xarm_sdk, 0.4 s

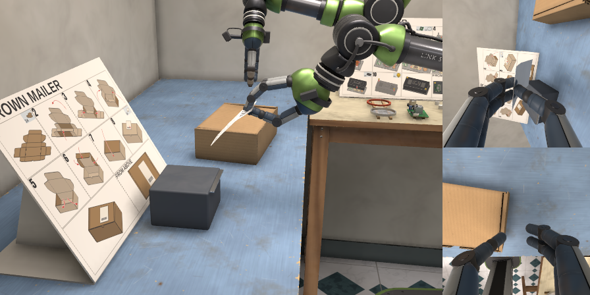R 613 -234 949, 4 -4 -100, -2 -100 4, 31, tips 0 -25 146, 12 24 147, -12 24 147. L 611 185 981, 92 -15 -35, -35 6 -94, 0, tips 0 4 143, 12 -7 146, -12 -7 146. Base. Camera 627 1125 1252, 5 -93 -35, -100 -5 -1
right.set_servo_cartesian([613.0, -233.9, 948.9, 177.9, -2.4, -1.1])
right.set_gripper_position(212)
right.move_thumb(0.0, -24.8, 145.7)
right.move_index(11.5, 23.7, 146.8)
right.move_middle(-11.5, 23.8, 146.6)
left.set_servo_cartesian([611.3, 185.0, 981.2, -110.6, 0.2, -99.0])
left.set_gripper_position(0)
left.move_thumb(0.0, 3.8, 143.2)
left.move_index(11.5, -6.9, 146.4)
left.move_middle(-11.5, -7.1, 146.4)
base.move(0.0, 0.0, 0.0)

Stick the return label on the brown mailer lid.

right.set_servo_cartesian([613.2, -233.7, 948.9, 177.9, -2.4, -1.1])
right.set_gripper_position(214)
right.move_thumb(0.0, -25.1, 145.8)
right.move_index(11.5, 23.4, 146.7)
right.move_middle(-11.5, 24.3, 146.5)
left.set_servo_cartesian([613.2, 70.5, 983.5, -111.0, 0.2, -101.3])
left.move_thumb(0.0, -17.8, 130.6)
left.move_index(11.5, 15.9, 133.5)
left.move_middle(-11.5, 15.9, 133.4)
base.move(-0.1, 0.1, 0.0)
